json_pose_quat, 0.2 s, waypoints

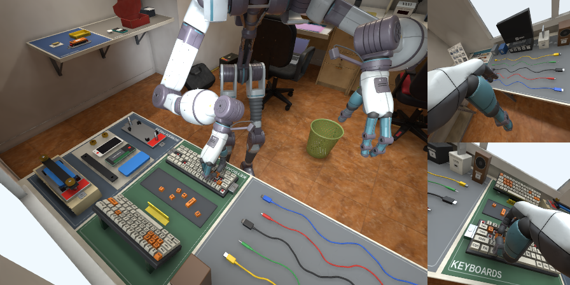R 648 -229 38, 10 7 -99, 67 -75 1, 1, tips 24 42 133, 27 72 136, 9 54 81. L 731 162 290, 0 0 -100, -100 0 0, 119, tips 21 14 152, 30 -130 154, 6 -130 154. Base. Camera 1177 -274 722, -71 5 -70, 8 100 -1
{"right": {"position": [0.648, -0.229, 0.038], "rotation": [0.017, -0.933, -0.356, -0.058], "gripper": 0.001, "thumb": [0.024, 0.042, 0.133], "index": [0.027, 0.072, 0.136], "middle": [0.009, 0.054, 0.081]}, "left": {"position": [0.731, 0.162, 0.290], "rotation": [0.000, -0.707, 0.707, 0.000], "gripper": 0.119, "thumb": [0.021, 0.014, 0.152], "index": [0.030, -0.130, 0.154], "middle": [0.006, -0.130, 0.154]}, "base": [0.000, 0.000, 0.000]}

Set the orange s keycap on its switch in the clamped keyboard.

{"right": {"position": [0.650, -0.230, 0.034], "rotation": [0.017, -0.930, -0.364, -0.058], "gripper": 0.000, "thumb": [0.025, 0.045, 0.132], "index": [0.028, 0.068, 0.134], "middle": [0.009, 0.054, 0.082]}}
